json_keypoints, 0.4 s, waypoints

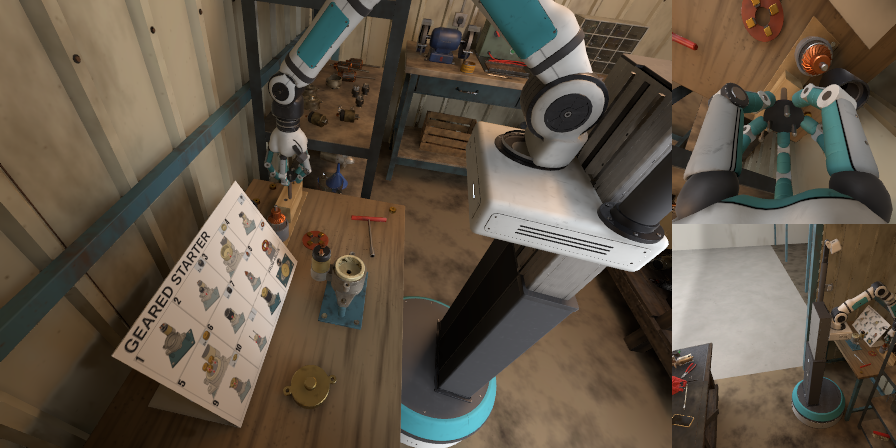R 611 -16 969, 0 -1 -100, 98 -21 1, 43, tips 0 -30 146, 28 -10 146, 18 23 147, -18 24 146, -29 -9 146. Camera 325 665 1498, 14 -70 -70, -96 -27 8
{"arm": {"points": [610.7, -14.7, 1089.4, 580.2, -8.9, 969.3, 642.1, -22.4, 969.6], "thumb": [0.0, -30.0, 146.2], "index": [28.2, -9.6, 145.9], "middle": [17.7, 23.4, 146.5], "ring": [-17.9, 23.6, 146.4], "little": [-28.5, -9.4, 146.1]}}

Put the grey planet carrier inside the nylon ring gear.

{"arm": {"points": [504.8, 79.0, 1126.9, 484.9, 92.3, 1006.8, 524.5, 64.0, 1007.0], "thumb": [0.0, -13.6, 138.6], "index": [7.3, -2.7, 135.2], "middle": [3.1, 4.6, 134.6], "ring": [-3.4, 4.9, 134.3], "little": [-7.1, -1.8, 135.6]}}
